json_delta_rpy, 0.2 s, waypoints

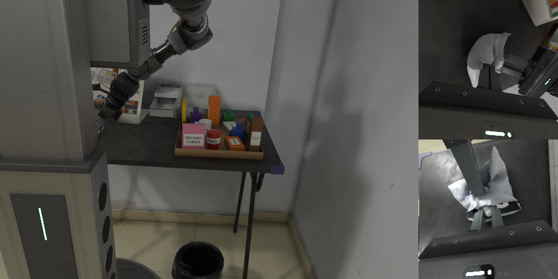R 390 74 743, -4 57 -82, 100 7 0, 14. L 377 116 760, 4 -61 -79, 6 -79 61, 2. Base. Camera -674 -302 1193, 91 -5 -41, -2 -100 6

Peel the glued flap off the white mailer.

{"right": {"position": {"x": -0.3, "y": 0.2, "z": -1.3}, "rotation": {"roll": -0.2, "pitch": 0.0, "yaw": -0.2}, "grip": 0.08}, "left": {"position": {"x": -0.4, "y": 0.9, "z": 11.8}, "rotation": {"roll": 0.1, "pitch": 0.5, "yaw": -0.3}, "grip": 0.03}, "base": {"forward": -0.1, "left": 0.0, "turn_left": 0.0}}
